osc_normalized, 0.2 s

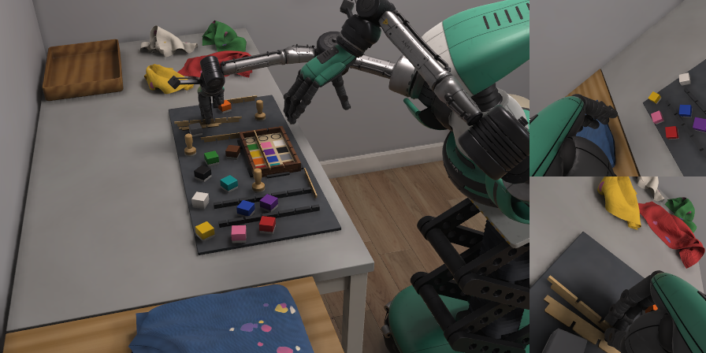R 674 -526 828, 0 0 -100, -3 -100 0, 0, tips 15 40 124, 23 53 125, 6 52 125, -10 40 61, -21 39 55. L 518 34 1121, 0 0 -100, -100 0 0, 96, tips 15 12 123, 21 -106 124, 4 -106 125, -13 -107 122, -28 -104 102. Base. Camera 860 1093 1721, -17 -81 -56, -97 24 -4

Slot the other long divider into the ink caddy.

[-0.003, 0.003, 0.037, 0.000, 0.000, 0.000, 1.00, 0.000, 0.000, 0.000, 0.000, 0.000, 0.000, 0.000, 0.000, 0.000, 0.001, -0.001, -0.012, -0.002, 0.000, -0.007, 0.000, 0.000, 0.000, 0.000, 0.000, 0.000, -1.00, 0.000, 0.000, 0.000, 0.000, 0.000, 0.000, 0.000, 0.000, 0.000, 0.000, 0.000, 0.000, 0.000, 0.000, 0.000, 0.000, 0.000, 0.000]
